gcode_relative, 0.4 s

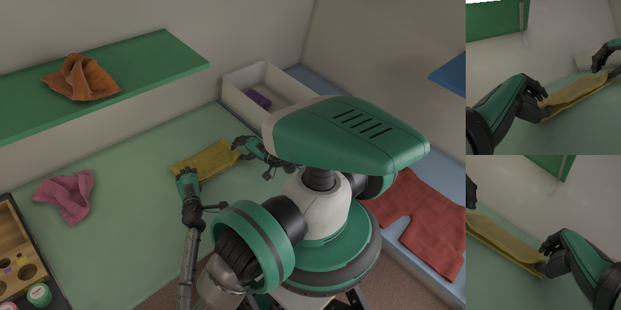R 495 -182 34, 68 21 -71, 70 12 71, 22, tips 15 29 125, 21 65 125, 4 65 125, -12 66 122, -28 68 109. L 481 29 35, 54 -53 -65, -70 16 -70, 21, tips 15 -29 125, 21 -65 126, 4 -65 126, -13 -65 122, -28 -67 109. Base. Camera -160 515 1015, 48 -50 -72, -65 -76 9

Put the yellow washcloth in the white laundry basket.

T1 G91 G1 X-17.1 Y-2.8 Z3.2 A0.0 B0.0 C0.0 S29.5
T1 M100 (thumb) -0.1 -2.8 0.0
T1 M100 (index) 0.0 2.9 0.0
T1 M100 (middle) 0.1 2.3 0.1
T1 M100 (ring) 0.0 2.9 0.0
T1 M100 (little) -0.1 2.8 0.0
T2 G91 G1 X-16.7 Y4.7 Z3.2 A0.0 B0.0 C0.0 S29.5
T2 M100 (thumb) -0.1 3.2 0.0
T2 M100 (index) 0.0 -2.9 -0.1
T2 M100 (middle) 0.0 -2.9 0.0
T2 M100 (ring) 0.0 -2.9 0.0
T2 M100 (little) 0.0 -3.4 0.0
